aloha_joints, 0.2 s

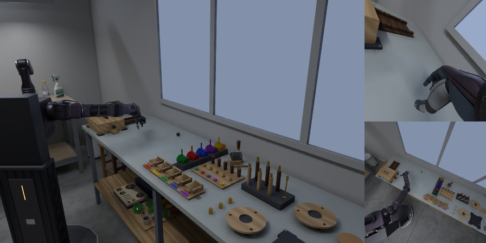R joints 75 54 -88 52 71 -43 30, 613 -461 67, 0 0 -100, 92 -39 0, 22, tips 12 15 104, 13 64 105, 5 36 62, -8 34 55, -18 33 50. Torso joints 641. Base. Camera -1307 -877 732, 95 4 -31, 4 -100 -2
[1.315, 0.949, -1.532, 0.906, 1.244, -0.756, 0.524, 0.27, 0.012, 0.015, 0.104, 0.013, 0.064, 0.105, 0.005, 0.036, 0.062, -0.008, 0.034, 0.055, -0.018, 0.033, 0.050, 0.641, 0.000, 0.000, 0.000]

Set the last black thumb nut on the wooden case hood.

[1.316, 0.950, -1.532, 0.909, 1.243, -0.758, 0.526, 0.28, 0.012, 0.015, 0.104, 0.013, 0.063, 0.105, 0.005, 0.036, 0.062, -0.008, 0.034, 0.055, -0.018, 0.033, 0.049, 0.641, 0.027, -0.044, -0.065]
